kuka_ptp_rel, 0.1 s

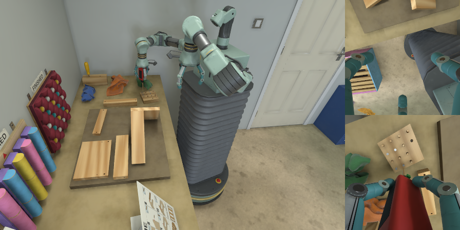R joints 63 73 -58 124 -137 125 155, 370 -380 191, 0 -2 -100, 87 49 -1, 38, tips 0 -23 145, 25 13 146, -26 14 146. L joints 118 38 -72 123 -100 134 -46, 316 156 436, 0 0 -100, 0 -100 0, 108, tips 0 62 147, 54 -31 147, -54 -31 147. Torso joints 425. Base. Camera 752 882 900, -36 -69 -63, -91 41 6

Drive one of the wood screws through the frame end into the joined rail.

R: PTP_REL {A1 -0.71, A2 -0.11, A3 0.00, A4 0.00, A5 -0.16, A6 -0.70, A7 0.44}
R: GRIP(22.9)
R: SET_thumb({thumb_x 0.0, thumb_y 0.0, thumb_z 1.0})
R: SET_middle({middle_x 0.9, middle_y 0.9, middle_z 0.0})
L: GRIP(108.2)
